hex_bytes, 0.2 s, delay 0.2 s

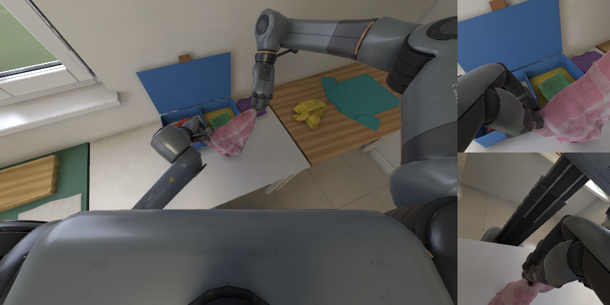R 119 416 398, 0 100 0, -14 0 -99, 0, tips 13 42 124, 24 48 124, 6 53 127, -13 48 121. L -82 486 314, 39 91 13, 32 -1 -95, 0, tips 15 -40 124, 24 -51 125, 6 -49 124, -13 -47 121. Base. Head 0 63. Camera 746, 0 89 45, 100 0 0

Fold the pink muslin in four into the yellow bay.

7FF7CB81C80B7FF7B2FFF8008008008008008008008008008008008008307D170381D6D77B4FFF800800800800800800800800800800800800800800800800800
